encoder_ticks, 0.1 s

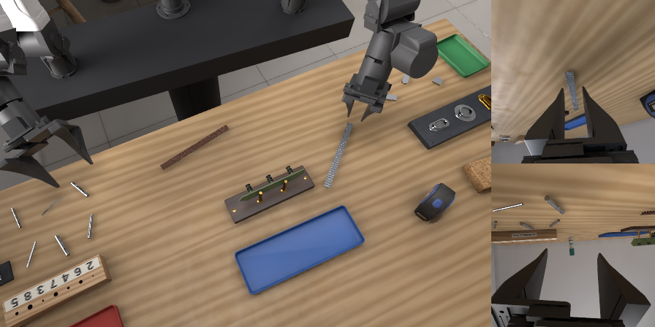R joints -20 -16 163 -21 56 -11, 358 -315 78, 82 30 -49, -25 96 16, 75. L joints -4 15 120 24 70 -46, 425 296 44, 36 -31 -88, 72 70 4, 27. Camera 738 -88 670, -41 15 -90, 36 93 -1
1819,1869,3898,1810,2684,1920,75,2008,2219,3415,2318,2850,1522,27

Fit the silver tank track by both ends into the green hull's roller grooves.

1819,1869,3898,1810,2684,1920,75,2010,2250,3418,2289,2842,1530,27
